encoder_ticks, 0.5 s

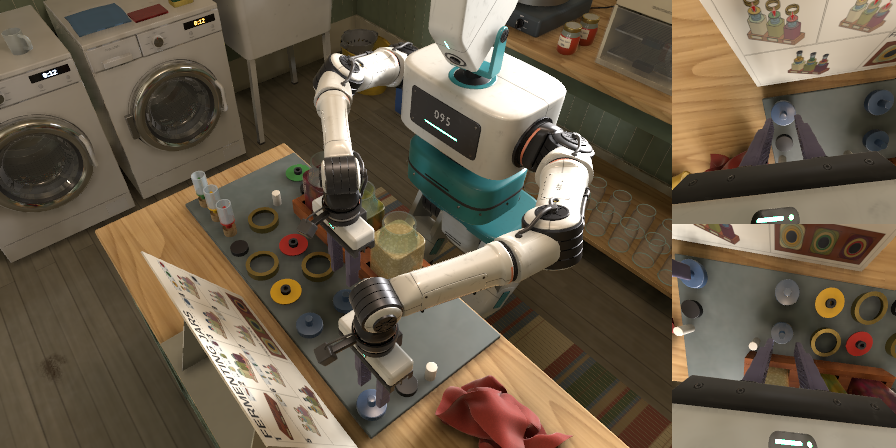R joints 113 -16 -110 46 -56 89 -123, 498 102 993, -1 -1 -100, 0 -100 1, 39. L joints 108 32 -114 53 -68 89 -163, 600 318 958, -1 -1 -100, 0 -100 1, 39. Torso joints 314. Base. Camera 887 641 1824, -40 -57 -72, -80 60 -3
3338,1871,799,2570,1416,3059,649,39,3282,2412,748,2647,1269,3063,192,39,314,0,0,2048

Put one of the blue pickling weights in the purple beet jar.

3301,1868,783,2586,1392,3014,661,39,3282,2411,746,2650,1264,3054,194,39,314,0,0,2048
